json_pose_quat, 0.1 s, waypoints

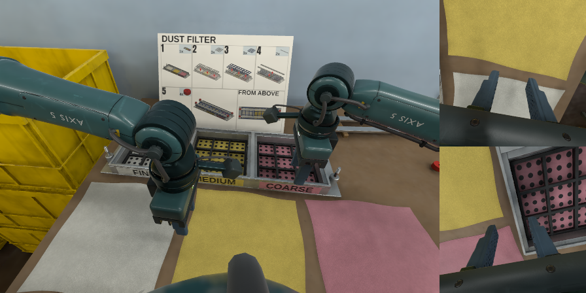R 448 -138 89, 1 0 -100, 100 -4 1, 45. L 310 93 88, 0 0 -100, -100 6 0, 40. Base. Head 6 43. Camera 112 8 463, 73 7 -68, 10 -100 0
{"right": {"position": [0.448, -0.138, 0.089], "rotation": [0.002, 0.721, 0.693, 0.003], "gripper": 0.045}, "left": {"position": [0.310, 0.093, 0.088], "rotation": [0.000, -0.687, 0.727, 0.000], "gripper": 0.040}, "base": [0.000, 0.000, 0.000], "head": [0.099, 0.751]}

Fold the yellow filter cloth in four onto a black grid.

{"right": {"position": [0.404, -0.138, 0.088], "rotation": [0.003, 0.715, 0.699, -0.002]}, "left": {"position": [0.310, 0.092, 0.075], "rotation": [0.001, -0.702, 0.712, -0.002]}, "base": [0.000, -0.001, 0.000]}
